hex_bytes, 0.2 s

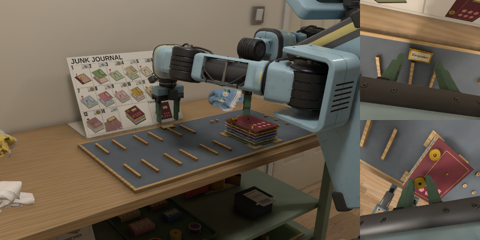R 236 391 1277, 0 100 0, 9 0 100, 24. L -34 460 1391, 1 100 -2, 84 0 54, 62. Base. Camera 514, 1 32 95, 100 -3 0

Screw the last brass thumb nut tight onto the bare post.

75D7407F77FB8096A1FFF8008008008008008006EB800800800
